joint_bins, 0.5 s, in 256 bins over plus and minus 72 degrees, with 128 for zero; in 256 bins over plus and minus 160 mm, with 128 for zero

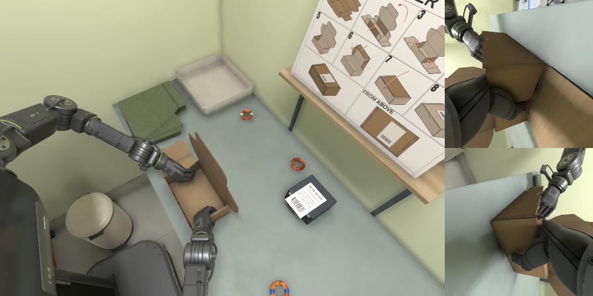R joints 41 39 -74 103 46 -31 -43, 480 -27 826, 57 9 -82, -10 99 4, 9, tips 12 33 102, 17 54 105, 3 54 104, -11 54 102, -23 54 92. L joints 27 57 -64 109 26 -21 -32, 482 175 820, 70 9 -70, -9 99 3, 0, tips 13 -36 102, 16 -46 105, 3 -46 104, -10 -44 102, -23 -43 92. Torso joints 762. Base. Camera 418 -267 1650, 23 49 -84, 89 -45 -2

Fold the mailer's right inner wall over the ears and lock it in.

127 127 127 124 129 131 126 1 127 120 133 128 132 130 128 130 129 128 128 128 128 128 128 128 128 128 128 128 128 128 0 128 129 128 128 129 128 128 128 128 127 128 128 128 128 128 128 128 128 128
